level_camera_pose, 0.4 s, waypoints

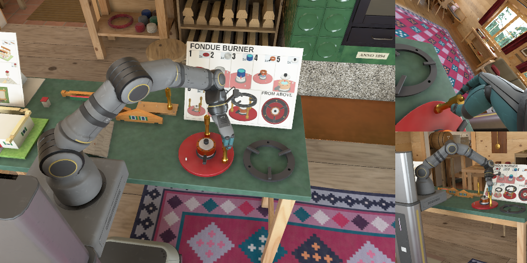R 71 826 693, 0 100 0, 28 0 -96, 9, tips 11 23 104, 13 52 105, 6 38 53. Base. Camera 936, -2 74 67, 100 3 0
R518706423500600500528500404009t500500500i500500500m500500500 B500500500

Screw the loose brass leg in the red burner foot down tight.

R517707424500600501445500416000t503508498i501492497
